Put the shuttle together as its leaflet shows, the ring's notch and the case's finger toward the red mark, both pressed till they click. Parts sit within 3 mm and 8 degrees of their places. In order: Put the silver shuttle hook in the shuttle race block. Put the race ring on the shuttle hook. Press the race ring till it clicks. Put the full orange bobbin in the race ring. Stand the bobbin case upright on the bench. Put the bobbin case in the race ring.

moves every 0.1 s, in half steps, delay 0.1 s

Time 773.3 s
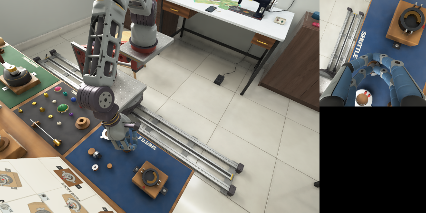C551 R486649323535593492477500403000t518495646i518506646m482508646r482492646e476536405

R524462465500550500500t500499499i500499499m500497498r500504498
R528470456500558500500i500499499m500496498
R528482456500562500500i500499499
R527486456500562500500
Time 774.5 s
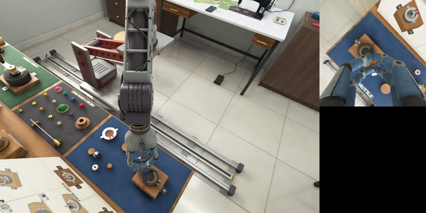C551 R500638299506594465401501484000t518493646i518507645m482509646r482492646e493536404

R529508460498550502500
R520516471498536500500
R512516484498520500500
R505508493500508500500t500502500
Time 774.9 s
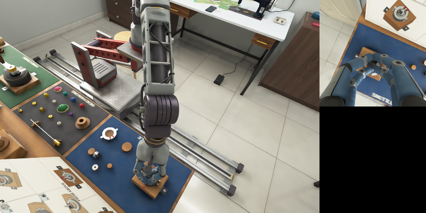C551 R505640290494593465402500518000t518493645i518507645m482509646r482492646e499544399

hold
hold
R500500500t500502499
hold
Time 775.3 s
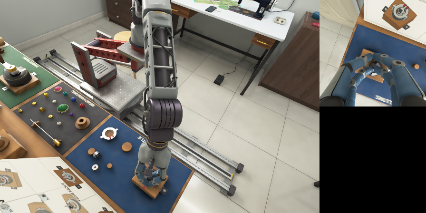C551 R505641290492593465402500522000t518494646i518507646m482509646r482492646e500546398

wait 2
R500500500502498500500
R502502498504494501500
R501504496506492501500
R503506496506492501500
R502506498506494501500
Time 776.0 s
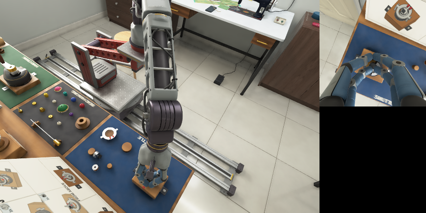C551 R506641289493594468402499518000t518494646i518507646m482509646r482492646e500547397

R502506498
R500508498
R500508500
R500508500
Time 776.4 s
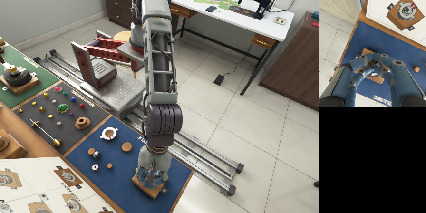C551 R506643289493595470401498516000t518494646i518507646m482509646r482492646e500550396

R500508500
R500510500
R500510500
R500508500
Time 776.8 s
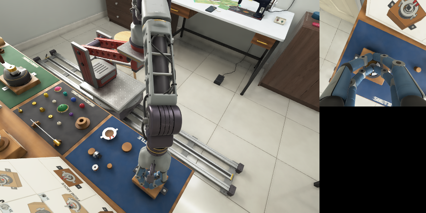C551 R506644289493595470401498516000t518494646i518507646m482510646r482492646e500551395

hold
hold
hold
R500500500
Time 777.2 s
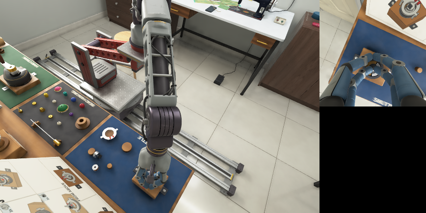C551 R506645289493595470401498516000t518494646i518507646m482510646r482492646e500551395

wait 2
Rt500498500i500500499m500498499r500501499
R500498500t500484502i500515502m500512501r500486501
Rt500474502i500530502m500528501r500471501
Rt500468500i500534501m500532500r500467500
R500498500
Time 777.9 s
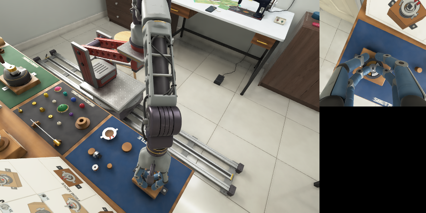C551 R506645289493595470401498516023t518480648i518519647m482519647r482481647e500551395

R500498500t500488499m500515499r500481499
R499482504500498500500r500481500
R491472511500492500500m500502500r500486500
R468470530498478500500r500499500
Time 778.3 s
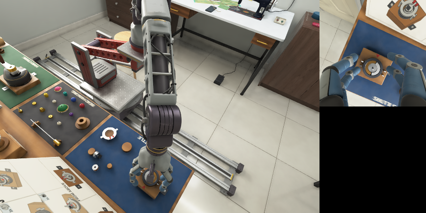C551 R506643289493595470401498515069t518458647i518542647m482543646r482457646e500550396

R450484549498464500500r500504501
R438490565500452498500
R438496567500442498500
R436498567500438498500
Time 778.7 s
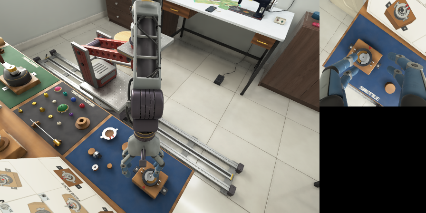C551 R497639298500595468400498493070t518457647i518543647m482543647r482456646e493538402

R440500564500438498500
R444500562500438498500
R445500560500436498500
R444502562500436498500
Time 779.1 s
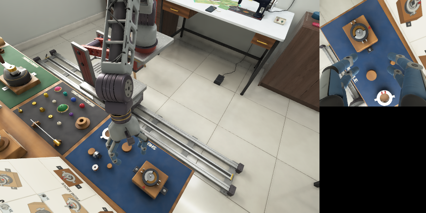C551 R486639311515594470412499452070t518457647i518543647m482543647r482457647e483529409

R440504564500438498500
R438506569500438498500
R438508567502440498500
R442510562502448500500
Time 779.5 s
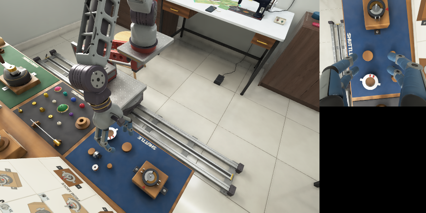C551 R474640325527594479441499419070t518457647i518543647m482543647r482457647e473526413

R451514555502458500500
R467518541500472500500
R483524524500484500500
R495516509
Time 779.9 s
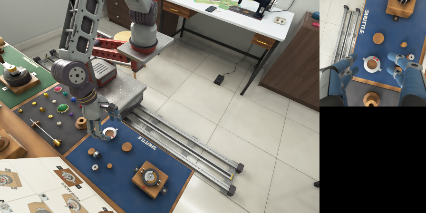C551 R464642336532594489468499405070t518457647i518543647m482543647r482457647e466526415

R498506502502498500500
hold
hold
hold
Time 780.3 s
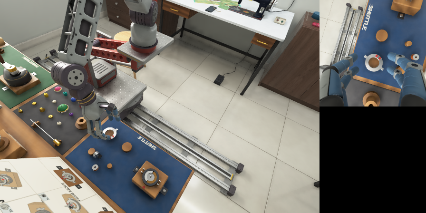C551 R463644338533594490471500404070t518457647i518543647m482543647r482457647e465527414

R504514497
R508530497
R510538497
R510536497
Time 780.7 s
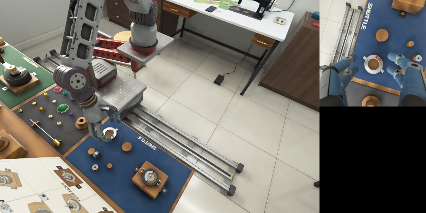C551 R464648337533594490471500404070t518457647i518543647m482543647r482457647e465528413

R510528497
R508522497
R504510499
hold
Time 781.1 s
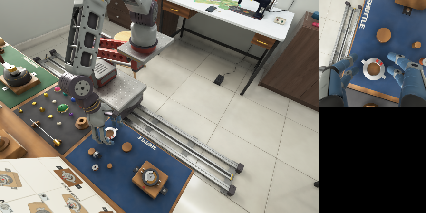C551 R466654337533594490471500404070t518457647i518543647m482543647r482457647e465531410

R500500500
hold
R500500500
hold
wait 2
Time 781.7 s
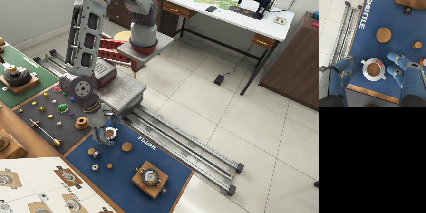C551 R466654337533594490471500404070t518457647i518543647m482543647r482457647e465532410

Rt500503500i500496500m500496500r500503500
Rt500507500i500493500m500493500r500507500
Rt500505500i500495500m500490500r500510500
Rt500505500i500495500m500495500r500505500
Rt500505500i500495500m500501500r500505500
Rt500504499i500494499m500495499r500506499
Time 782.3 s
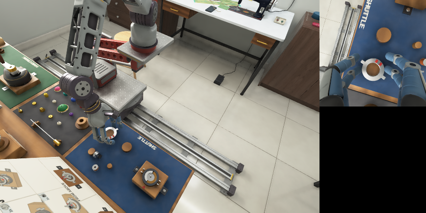C551 R466654337533594490471500404059t518463647i518537647m482536647r482464647e465532410

Rt500514496i500480495m500478495r500521495
Rt500523493i500466489m500463488r500535488
R500492500m500464488r500535488
R502480498t500489503i500514504m500498500r500501500
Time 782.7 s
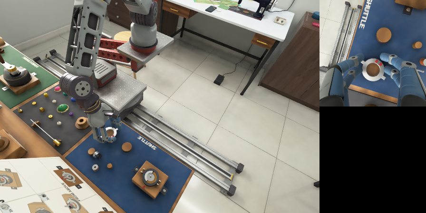C551 R466654337533594490471500404025t518478643i518518642m482534646r482466646e465532410

R507466491500508500500m500498501
R519458479500518500500t500483505
R535456463500528500500m500496500r500503500
R549462445500538500500r500504500
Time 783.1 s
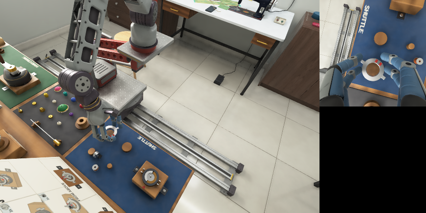C551 R468648335532594488466500406045t518468646i518529646m482536647r482465647e467529412

R560470434500548500500m500495499
R565478429500556500500m500494499r500505500
R565484427500558500500
R563490427500558500500m500494499r500506499
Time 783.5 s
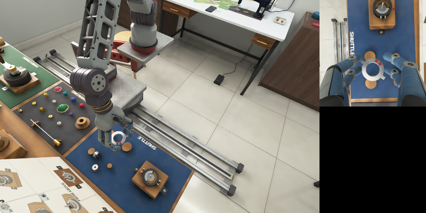C551 R479641322527594479438500422049t518467647i518532646m482535647r482464647e475528411

R563492429498560500500r500507499
R564494431498560500500m500493499
R563498429500558500500r500507499
R565500429500556500500r500508499
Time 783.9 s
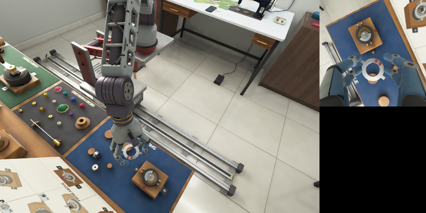C551 R492639307516594470412500453049t518467647i518532646m482535647r482465647e485532407

R562504433498550500500m500492499
R553508443498540500500r500509498
R539514457500528500500m500491499
R527518472500516500500r500509498
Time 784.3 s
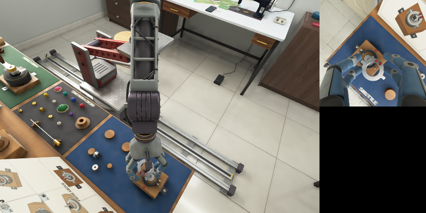C551 R503640293505594466401500486049t518467647i518532646m482535647r482465647e495542400

R514516486498508500500r500510499
R505510495m500490498r500510498
Rm500489498
R498500500500500500500
